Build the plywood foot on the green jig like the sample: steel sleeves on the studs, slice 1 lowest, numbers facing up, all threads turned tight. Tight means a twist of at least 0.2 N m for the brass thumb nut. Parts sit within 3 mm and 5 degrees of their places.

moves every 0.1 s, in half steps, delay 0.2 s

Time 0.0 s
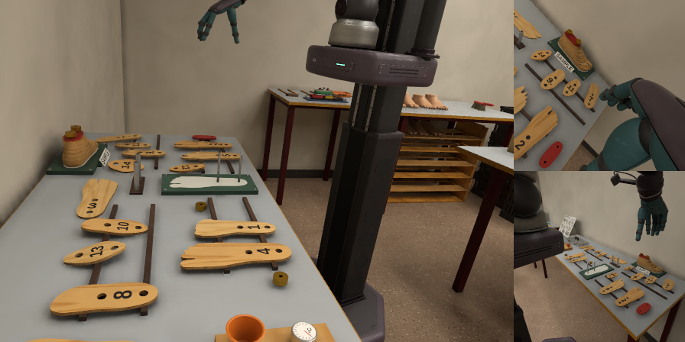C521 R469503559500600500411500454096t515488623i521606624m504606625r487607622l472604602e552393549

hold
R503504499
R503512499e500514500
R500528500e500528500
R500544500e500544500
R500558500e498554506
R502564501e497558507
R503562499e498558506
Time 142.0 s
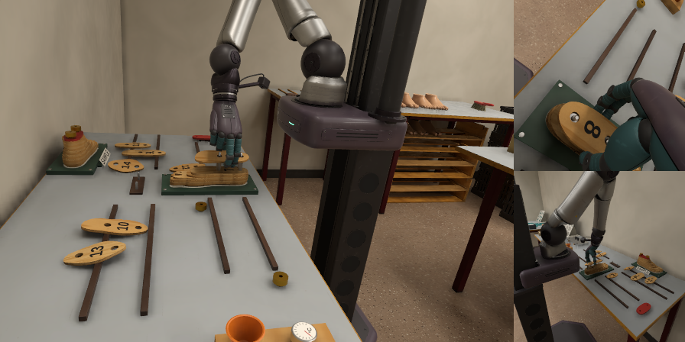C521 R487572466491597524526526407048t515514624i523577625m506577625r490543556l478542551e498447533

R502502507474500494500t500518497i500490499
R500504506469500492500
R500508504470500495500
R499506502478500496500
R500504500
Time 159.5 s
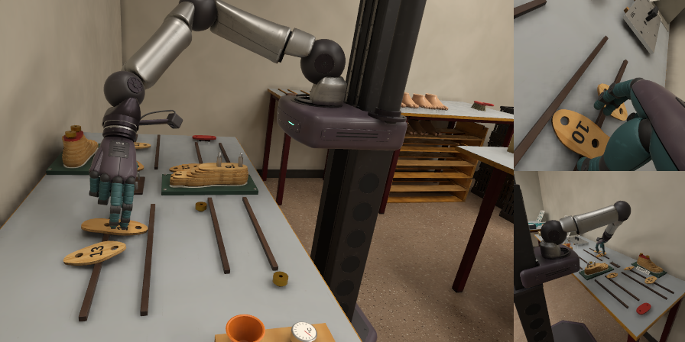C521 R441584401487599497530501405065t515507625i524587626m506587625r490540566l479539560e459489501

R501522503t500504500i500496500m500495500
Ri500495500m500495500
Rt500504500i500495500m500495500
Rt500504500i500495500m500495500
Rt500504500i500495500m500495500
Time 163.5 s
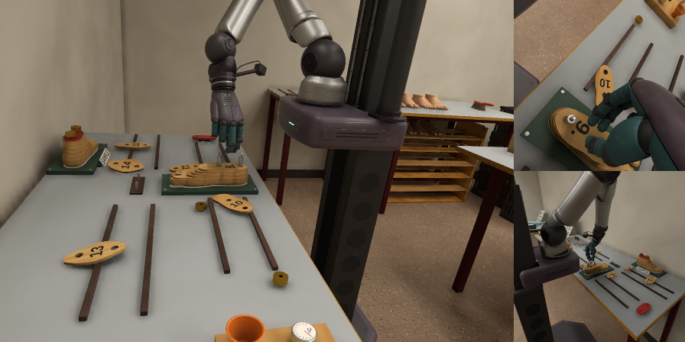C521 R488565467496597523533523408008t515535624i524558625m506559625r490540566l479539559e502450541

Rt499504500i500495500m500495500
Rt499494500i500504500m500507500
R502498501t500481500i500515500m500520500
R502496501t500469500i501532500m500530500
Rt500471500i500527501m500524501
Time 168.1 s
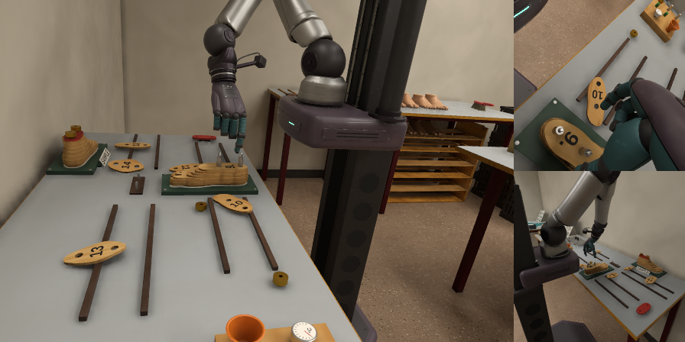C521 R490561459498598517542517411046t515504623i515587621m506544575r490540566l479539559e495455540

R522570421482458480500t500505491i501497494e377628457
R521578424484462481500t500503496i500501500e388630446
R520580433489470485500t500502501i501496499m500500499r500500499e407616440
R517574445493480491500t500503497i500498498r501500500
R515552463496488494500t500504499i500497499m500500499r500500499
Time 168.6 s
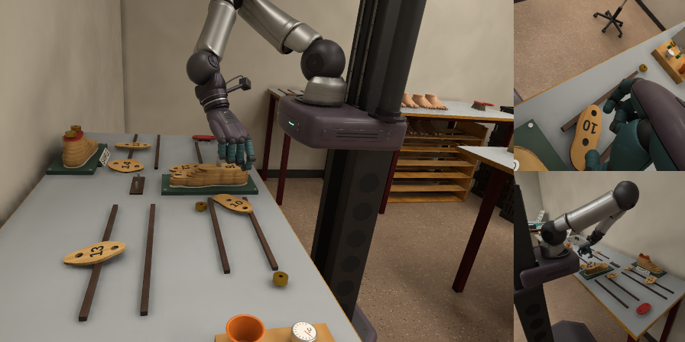C521 R494574442508599506566499425032t515514609i516579609m506544575r490540566l479539559e471478530

Rt501507498i501495498m500500497r500500497l500500498
Rt501500499i500501500m500500501r499500500l500499500
Rm500500501r500500501
hold
Ri500501500l500500501
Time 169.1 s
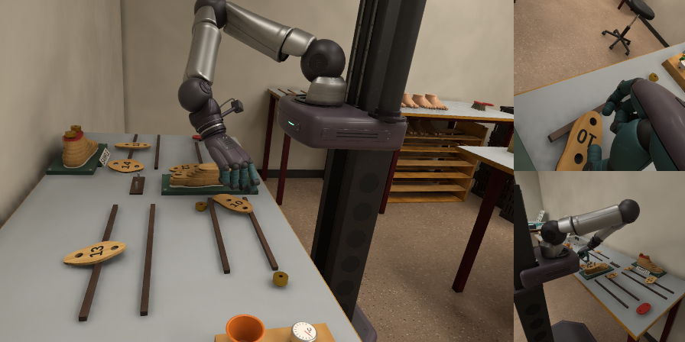C521 R496583436511599505571495430025t516519607i516575608m506544573r490540565l479539558e465486525

R499506502
R499520502
R497536501
R499548502
R499550502500502500500
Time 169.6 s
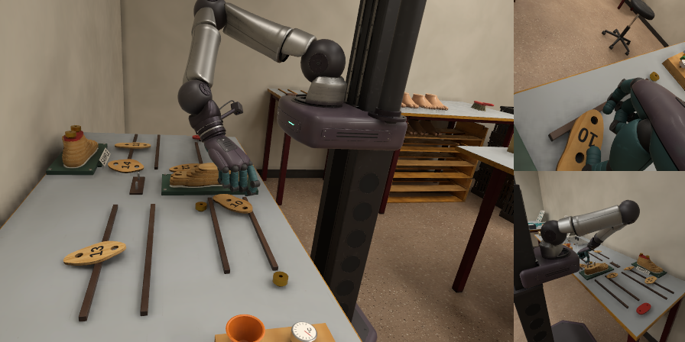C521 R495585436511599505571495430028t516517607i516577608m506544574r490540566l478539560e465487524

R501544503
R502530501
hold
R501510503t500505500i500495500
hold
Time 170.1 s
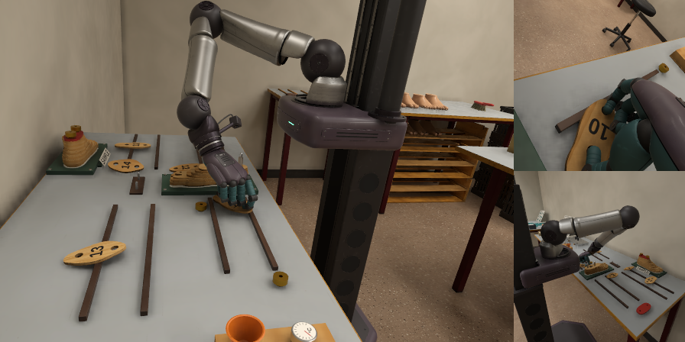C521 R495592436511599505571495429027t517518606i516577607m506544574r490540566l478539560e463492522

R501508503
Ri500501500
Rt499500500i500498500
Rt500501500i501496500m500500498r500500498l501501498
Rm500500497r500500497
Rt500502500m500500497l501500497
R501504503m500500497r500501498l500500498
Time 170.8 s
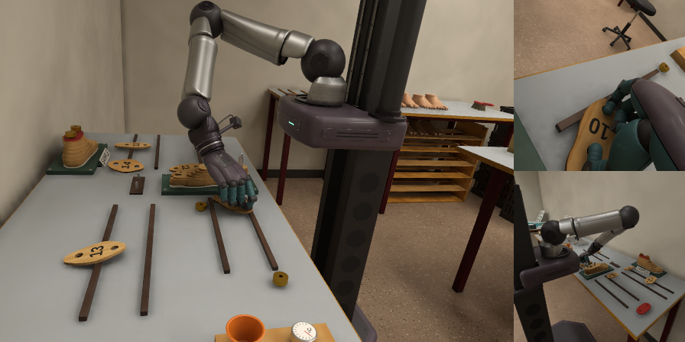C521 R495592436511599504570495429023t517520606i517574607m506544573r490540564l479539558e463492522

R501502503
R501500503
R501498503
R501496503
R501492503i500496499r500500499
R502488501
R502482501t500505499i500494499m500500499l500501499
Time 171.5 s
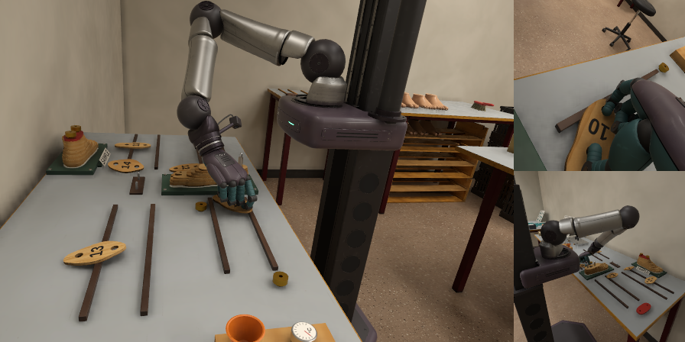C521 R495592436511599504570495429023t517520606i517574608m506544570r490541562l479540556e463492523

R502478501t500506499r500501499
R502474501i501493498m500500498r500501498l500501498
R502472501t500508498i501492497
R502478501
Rt501509498i502491497m500500498r500500498l500500499
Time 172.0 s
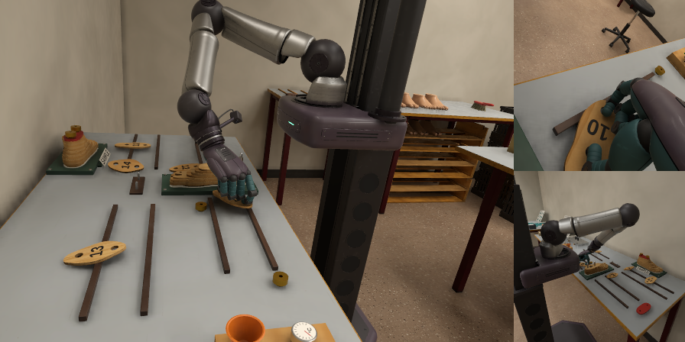C521 R495588436511599504570495429023t516520607i516573608m506544568r490542560l478541554e464489524

hold
Rt501511497i502490496m500501498l500500498
Ri501489496m500501498r499501498
hold
R503490499500494500500t501513496i502488495m500500498l500501499
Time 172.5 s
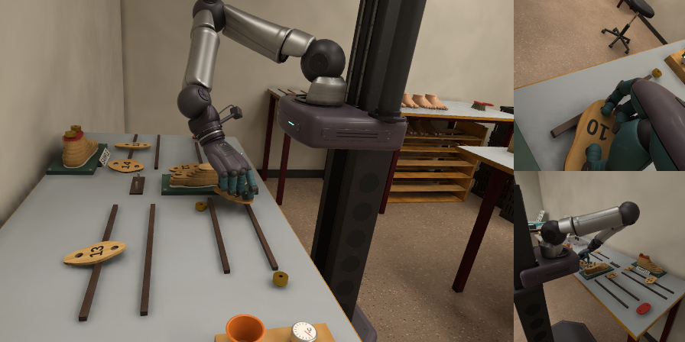C521 R495586436511599504570495429023t517520607i517573608m506545565r490542558l478541552e465488524

R504476495499484502500
R505466487501466503500
R506464479501446503500
R509474471503430503500
R509490465503418503500
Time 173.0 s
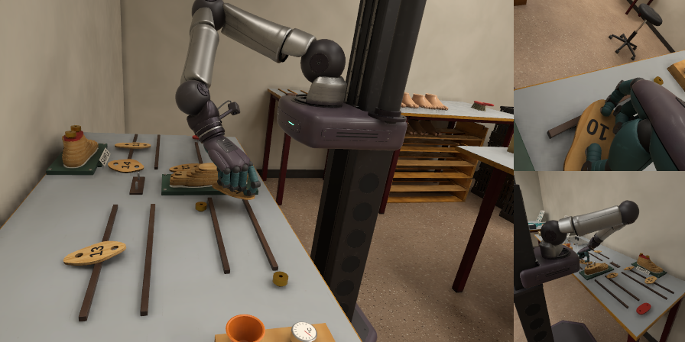C521 R496582435509599506580496441023t517520607i517573608m506545563r490542557l478542552e463487520

R512506464503412503500e467534380
R511520466503410503500m500501499r500501499l501500499e473540371
R511528472503414503500e482538375
R509534478502422505500e490532387
R507538483500440504500
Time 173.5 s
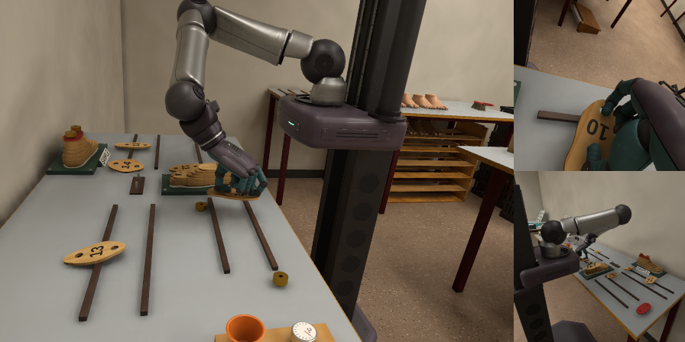C521 R497583428502599511600499495024t517520607i517573608m506545563r490543556l478542551e458492497

R506540490501464503500
R504536495t500506498i500494498
Rt500499500i500499500
Rt500498500i500502500
Rt499496500i500504500
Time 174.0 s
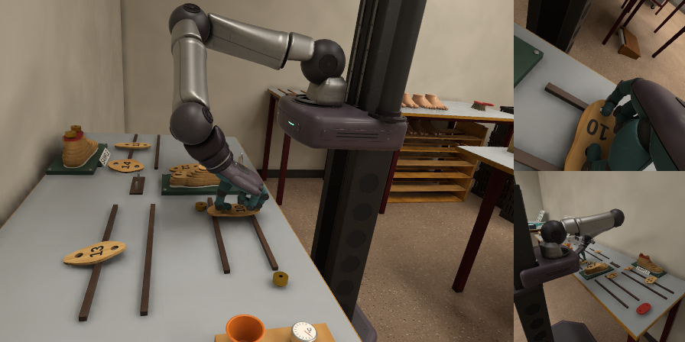C521 R498591425497599512598500522024t517520607i517573608m506546562r490543556l478542551e457498485

Rm500500501r500499501l500500501
Rm500499505r500498503l500499504
Ri499501500m500499506r500497505l501497504
Rm500500506r500498506l500499504
R501492503t500501500m500500506r500500504
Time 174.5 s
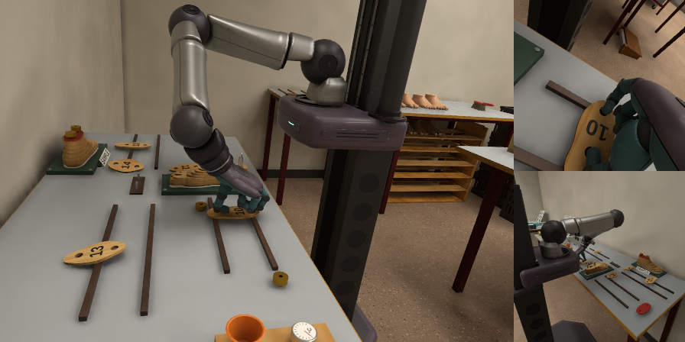C521 R498591425497599512598500522029t516516607i517577608m506545567r490541559l478540554e457498485

R501482503m500499505r500501504l500500502
R499466502496498500500m500499504r500500502
R499454502490498498500r500500502l501500502
R499446504484500496500
R500444506481500495500r500500502l500500502
